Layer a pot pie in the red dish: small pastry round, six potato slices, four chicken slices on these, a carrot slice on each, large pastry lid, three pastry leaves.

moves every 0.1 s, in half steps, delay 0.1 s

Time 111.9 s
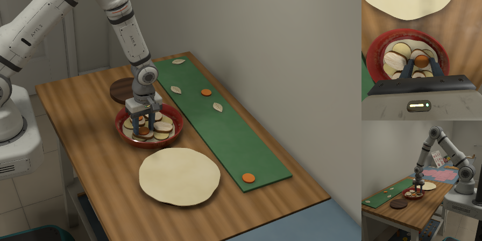C539 R485774575500600500415500447044e447632559

R570468462
R588492453500498500500
R590504452500498500500
R591506450500498500500
R593508450500498500500
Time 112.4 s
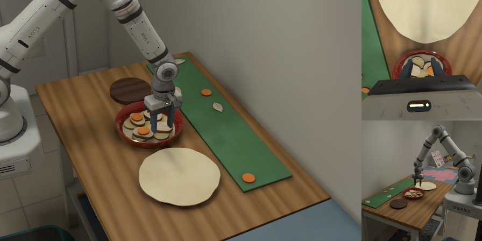C539 R500765567500600500416500445048e450633551

R593508450
R590508452500498500500
R590506452500496498500
R590508452
R591506450498498500500
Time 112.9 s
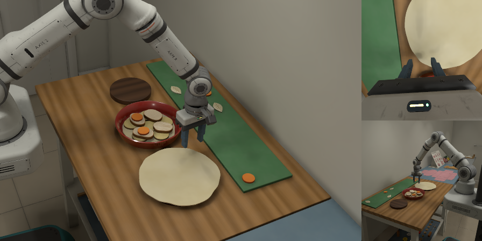C539 R527767552500600500418500443048e462644543

R593508450498498500500
R592508452
R590508452500498498500
R591506450500498498500
R588506451500498500500
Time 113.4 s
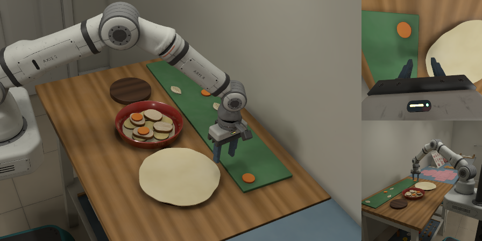C539 R552769539500600500419500442048e473662536

R577506459500498500500
R561504469
R536500482
R513500494
hold
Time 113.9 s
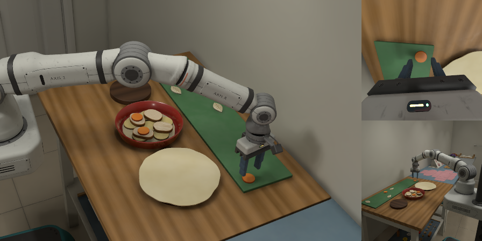C539 R569770529499600500420499440048e481685530

hold
R500516502
R500536502
R499546504500498500500
R499540504
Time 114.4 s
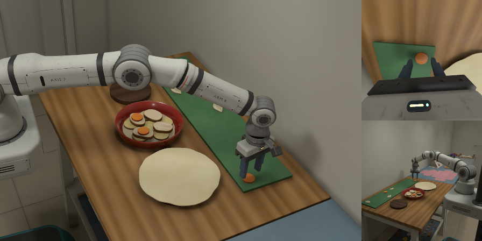C539 R569774530500600500420500440048e481687531

R500524502
R500508500
hold
R498500500500500500488
hold
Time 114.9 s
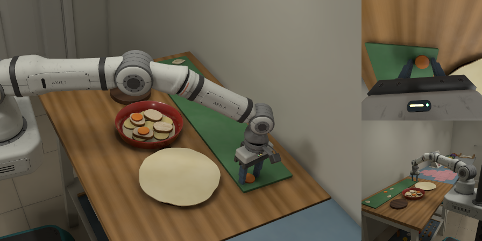C539 R569780530500600500420500440049e482691531

hold
hold
R500500500500500500497
hold
hold
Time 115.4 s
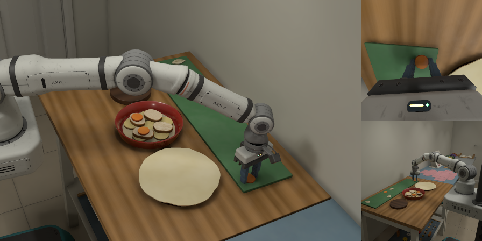C539 R569780530500600500420500440035e482690531

hold
R500468500
R495438505
R469430527
R441450552
R424472569
